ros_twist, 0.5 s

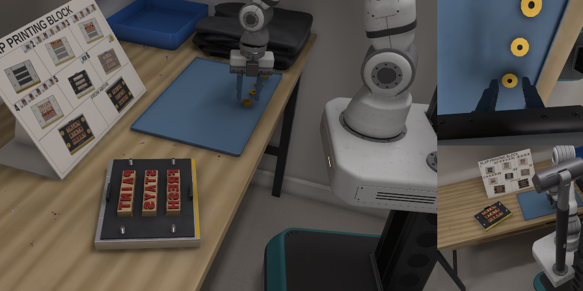R 374 -105 37, 0 1 -100, -100 -6 0, 38. Camera 397 988 655, 4 -81 -59, -100 -8 5

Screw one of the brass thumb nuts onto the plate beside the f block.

twist: {linear: {x: 0.002, y: 0.000, z: -0.033}, angular: {x: -0.01, y: 0.01, z: 0.00}}
gripper: {position: 0.032}
